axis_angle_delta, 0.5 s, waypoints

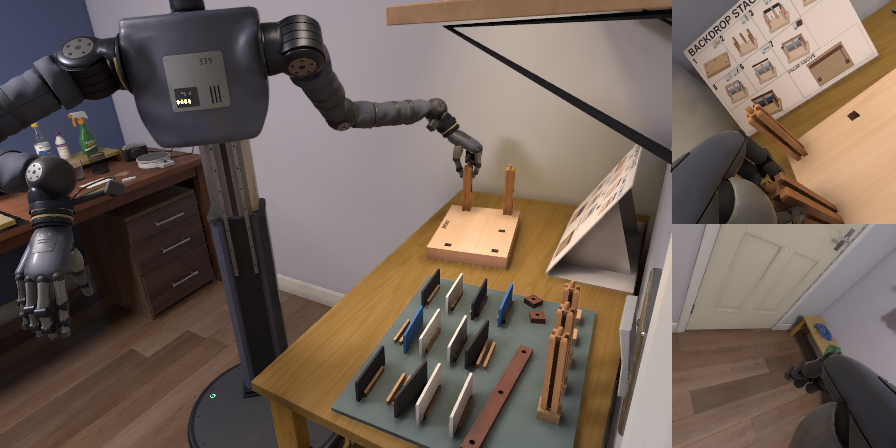R 483 -208 253, 0 0 -100, 100 0 0, 96, tips 15 -12 123, 21 106 124, 4 106 125, -13 107 122, -28 104 102. L -158 713 159, 4 1 -100, -55 -83 -3, 8, tips 16 -30 124, 15 -62 124, 7 -45 62, -10 -42 56, -22 -42 51. Base. Camera 1176 178 664, -90 7 -42, 12 99 -9

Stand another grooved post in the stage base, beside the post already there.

right position: 0.0 0.0 0.0
left position: -0.1 -0.2 0.1; rotation: -0.98 0.22 0.01 0.3; gripper: 1.1; thumb: 0.0 0.2 0.0; index: 0.0 -0.3 0.0; middle: 0.0 0.0 0.0; ring: 0.0 0.1 0.0; little: 0.0 0.0 0.0
